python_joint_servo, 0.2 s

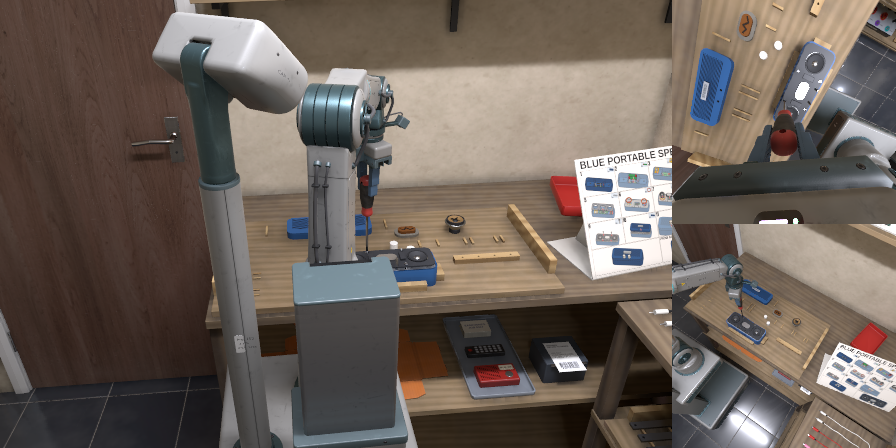R joints 6 -1 -13 108 1 73 -136, 418 -115 259, 1 2 -100, -89 -46 -2, 31. Torso joints 412. Base. Camera -734 58 820, 87 -7 -49, -10 -99 -2
arm.servo_j([0.099, -0.025, -0.221, 1.879, 0.021, 1.280, -2.379])
arm.gripper.move(0.031)
torso.move(0.412)
base.move(0.000, 0.000, 0.000)

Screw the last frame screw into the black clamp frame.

arm.servo_j([0.102, -0.025, -0.215, 1.892, 0.017, 1.259, -2.065])
arm.gripper.move(0.000)
